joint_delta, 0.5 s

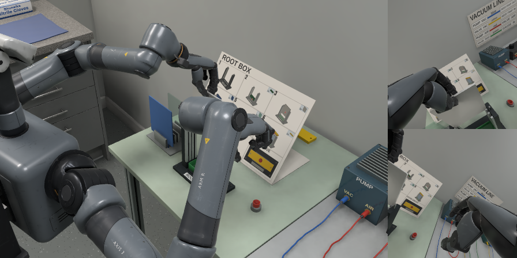R joints -32 72 77 123 -103 91 -154, 370 -445 315, 23 -8 -97, 90 -37 24, 54, tips 17 11 124, 27 81 125, 6 82 125, -13 40 66. L joints 99 16 -56 93 58 -90 80, 503 -232 326, 5 -19 -98, -96 27 -11, 0, tips 16 -39 123, 24 -55 124, 6 -55 125, -13 -42 57. Torso joints 599. Base. Camera -314 -786 943, 64 47 -60, 59 -81 0

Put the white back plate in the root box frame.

R500499500501500500500501t500500500i500500500m500500500r500500499 L432504440552441533539500t504475488i499513494m500513493r500501500 B500500500
